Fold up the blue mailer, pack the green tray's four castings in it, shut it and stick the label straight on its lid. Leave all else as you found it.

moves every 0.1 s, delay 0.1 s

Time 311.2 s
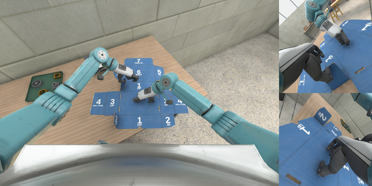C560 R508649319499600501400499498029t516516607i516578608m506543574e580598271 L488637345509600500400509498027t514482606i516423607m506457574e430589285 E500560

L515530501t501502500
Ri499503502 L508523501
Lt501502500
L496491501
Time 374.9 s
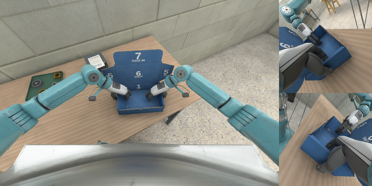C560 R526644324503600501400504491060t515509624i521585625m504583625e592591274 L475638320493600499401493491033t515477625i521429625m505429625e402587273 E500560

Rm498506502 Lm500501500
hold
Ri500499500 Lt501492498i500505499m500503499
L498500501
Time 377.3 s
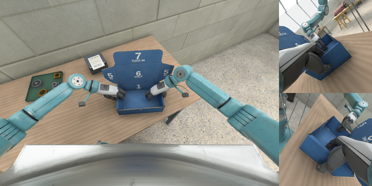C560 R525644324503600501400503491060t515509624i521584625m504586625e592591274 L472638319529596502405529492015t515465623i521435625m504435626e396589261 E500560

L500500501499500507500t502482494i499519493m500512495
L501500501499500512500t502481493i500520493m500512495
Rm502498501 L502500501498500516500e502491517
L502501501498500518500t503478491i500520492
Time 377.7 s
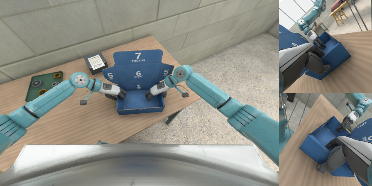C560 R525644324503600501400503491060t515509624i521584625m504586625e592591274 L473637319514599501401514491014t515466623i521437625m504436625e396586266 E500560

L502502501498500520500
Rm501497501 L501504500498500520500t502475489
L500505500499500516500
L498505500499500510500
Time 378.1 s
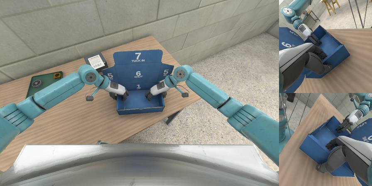C560 R525644324503600501400503491061t515509624i521584625m504585625e592591274 L473637319492600500401492492015t516468624i522439624m504437624e400585272 E500560

Lt502471488i498516494m500509497
Rm501496501
Ri500500501
Rm501496502 L495504500499499498500
L494503500500499491500
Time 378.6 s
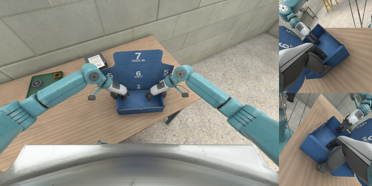C560 R525644324503600501400503491060t515509624i521584625m504585625e592591274 L474637319489599500401489492015t515469624i521439623m504438623e401585274 E500560

Ri501501500 L493502500501500486500
L493502500501500485500
L494502501501500485500
Rm500496501 L495502501501500486500
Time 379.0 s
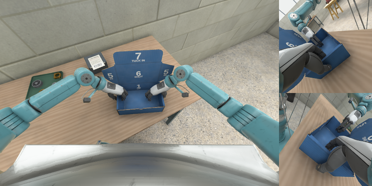C560 R525644324503600501400503491060t515509624i521583626m505585626e592591274 L473637319510599501401510492014t515466623i521437625m504437625e396586266 E500560

Ri500502500 L496502501501500488500t503475489i499519492
L497502501501499491500
L498501501500499494500
L499501502500500497500t503478491i500520492m501511495
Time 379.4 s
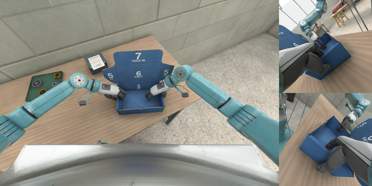C560 R525644324503600502400503491060t515509624i521583626m505584626e592591274 L472638319526597502404526491011t515464622i520437624m504437625e395587262 E500560

Ri500503499m500496500
hold
Ri501503500
Rm500496501 L501500501500500501500
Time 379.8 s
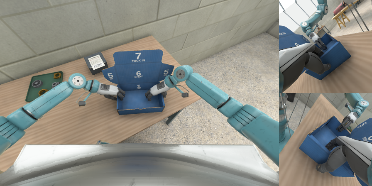C560 R525644324503600502400503491060t515509624i521584625m504585625e592591274 L472638319527596502404527492009t515463622i520439624m504438624e395588262 E500560

L502500501499500505500
L503500501499500511500
L504500501499500516500
L504500501498500518500
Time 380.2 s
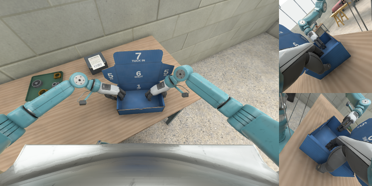C560 R525644324503600501400503491060t515509624i521584625m504585625e592591274 L472638319517599501402517492008t515463622i520441624m504440623e396586266 E500560

Rt500500501 L504501501498500519500t502476490i500517493m500509497
Ri501503501 L504503501498500519500
L503504501499500515500
Rm499495501 Lt502473488i498515494m500506498
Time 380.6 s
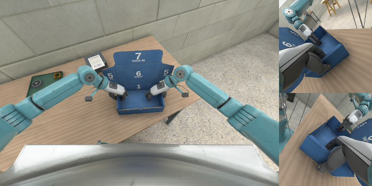C560 R525644324503600501400503491061t515509625i521584625m504585625e592591274 L473638319493600499401493491007t515465623i522443623m504442623e400585273 E500560

Rt500499500i501501500m499497501
Rt500504500i500497500m500497500 Lt502471487i498513495
Rt500506500i500496500
L498503501500500497500
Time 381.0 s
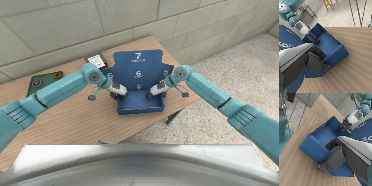C560 R525644324503600501400503491059t515510625i521584625m504585625e592591274 L473638319487599499401487491007t515466624i520444623m504443623e401584275 E500560

Rt500505499i500495500m500496500 L496501501500500489500
Rt500504499i501494500m500495500 L495501501501500483500
Rt500502500 L496501501502500481500
Rt500501500i501495500m500497500 L497501501502500481500t503473488i500515494m501507498
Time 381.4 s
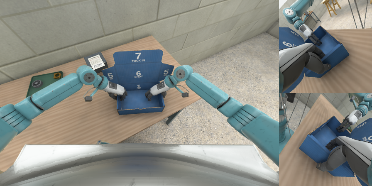C560 R525644324503600501400503491054t515514624i520583625m504583625e592591274 L472638319503600500400503491004t515462623i520444623m504443623e397585268 E500560

Rt500499500i500496500 L498501501501500482500i500516494
Ri500497500 L498501501501500484500t503475489
Rt500499500 L499501501501500487500i499517492m500508496
L500501501501500491500m500509496
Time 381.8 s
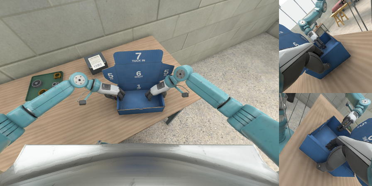C560 R525644324503600501400503491055t515512624i520583625m504582625e592591274 L472638319527596502404527492003t515461622i522443624m505442624e395587262 E500560

Rt500499500
Rm500500501 L502501501500500500500
L503500501500500505500
L504500501499500509500e498492511
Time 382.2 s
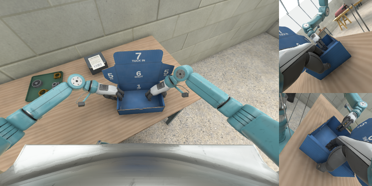C560 R525644324503600501400503491056t515512624i520583625m504582625e592591274 L472638319531595502405531492003t515461623i522443624m504442624e395588262 E500560

Ri501497500 L504500501499500513500e500491515
L505500501499500516500
L505500501498500518500
L505501501498500518500
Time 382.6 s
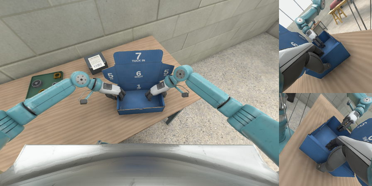C560 R525644324503600501400504491057t515511624i521583625m504582625e592591274 L472638319513599501401513491003t515462623i522444624m504443624e395585267 E500560

L505503501498500519500
L504504501499500515500
Lt503473487i498515493m500506497
hold
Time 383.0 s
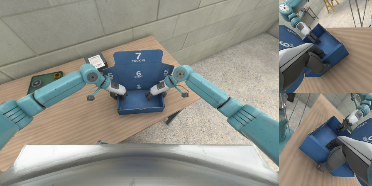C560 R525644324503600501400504491057t515511624i521584625m504582625e592591274 L473638319488599499401488491003t515463623i522445623m505445623e400583275 E500560

L500503500
hold
Lt501485495i498507497m500503499
L500504500t500500501i499500500m500501500
L500505500t500501500i500499500m500499500
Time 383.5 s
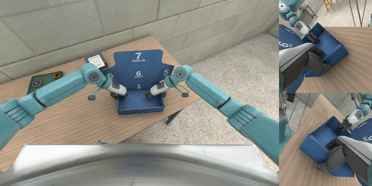C560 R525644324503600501400504491057t515511624i521584625m504582625e592591274 L473638319487599499401487491005t515465624i522445623m504444623e401583275 E500560

L500506501499500501500t500501499i501498500m500498500
L499499500499500499500t500501499i501498500m500497500
L497486500500500496500t500502499i501497500m500497500
L496475500501500493500t500509500i500489501m500491501
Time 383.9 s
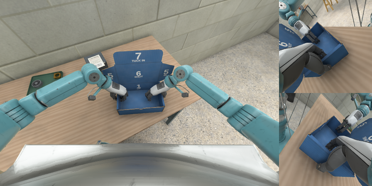C560 R525644324503600501400503491057t515511624i521584625m504582625e592591274 L472638319488599498401487491009t515467624i523442623m504442623e401583275 E500560

L495470500501500492500t500514501i501480502m500486502
L492472500500500493500t500518501i498477502m500480502
L488479499500500495500t500517501i498482501m500482501
L485487498500500496500t500511500i498492500
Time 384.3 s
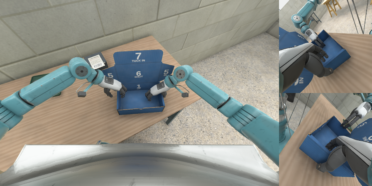C560 R525644324503600501400503491057t515511624i521584625m504582625e592591274 L469625319498600500400498491050t515485625i522418626m504421625e393579272 E500560

L482496497
L485503498
L492509500
L497512501
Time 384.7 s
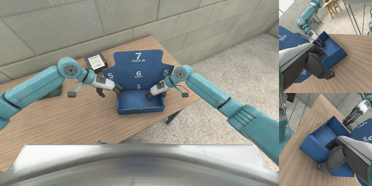C560 R525644324503600501400504491057t515511624i521584625m504582625e592591274 L464625318501600500400501491059t515490624i521416625m504416625e389577269 E500560

L499512501
L498514500
L497518500m499498501
L496519500m499498502
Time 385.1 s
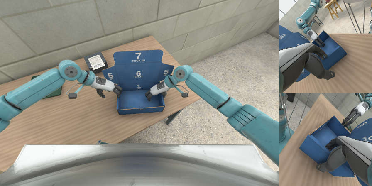C560 R525644324504600501400504491057t515511624i520584625m504583625e592591275 L464627318503600501400503491058t515490624i521416625m505417623e389578268 E500560

Lm499497503
Lm499497504
Li500499500
Lm499496505
R505504499 L498510500t500494500i500505500m499503503
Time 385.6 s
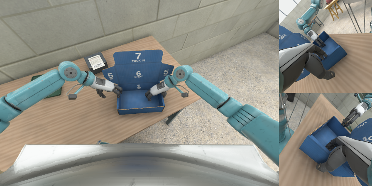C560 R525644324503600501400504491057t515511624i521584625m504583625e592591275 L464627318505600502400505491059t515491624i521416625m505417623e389578267 E500560

R505493499 L501498500
R503479499t500499500i500501500m501501500 L499488502498499505500i500505500m500503502
R500464500t500498500i500503501 L492479505499497504500t500496500i500501500m500504501
R500458500 L479479509500493502500t500501500i500501500m500501500
